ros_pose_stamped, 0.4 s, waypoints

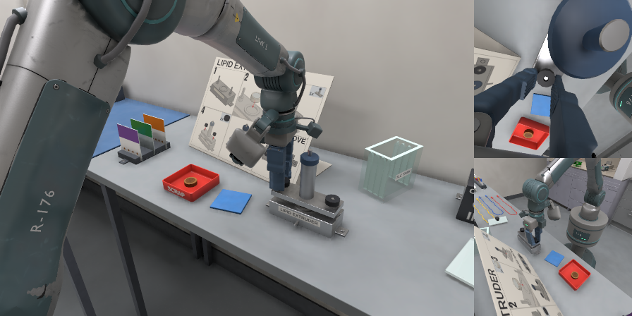R 598 -171 78, 0 -1 -100, -99 17 0, 28. Camera -7 -267 473, 84 26 -47, 28 -96 -4
pose: {position: {x: 0.5984, y: -0.1714, z: 0.0778}, orientation: {x: 0.644, y: -0.765, z: 0.003, w: 0.005}}
gripper: {position: 0.0283}

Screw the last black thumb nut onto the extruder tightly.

pose: {position: {x: 0.6133, y: -0.1644, z: 0.0772}, orientation: {x: 0.212, y: -0.977, z: 0.001, w: -0.002}}
gripper: {position: 0.0184}
